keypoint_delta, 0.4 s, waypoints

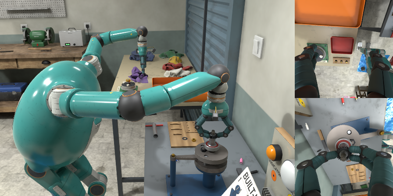R 223 499 819, -1 100 0, -98 -1 18, 25, tips 0 -23 129, 12 19 130, -12 20 130. L -38 473 1639, 1 100 0, 1 0 -100, 126, tips 0 75 145, 12 -74 147, -12 -74 147. Base. Camera 726, -1 38 92, 100 2 0

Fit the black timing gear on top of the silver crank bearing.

R499510500487500503514501498t500505498i500496498m500497499 L501500500497500500498499500 B500500501
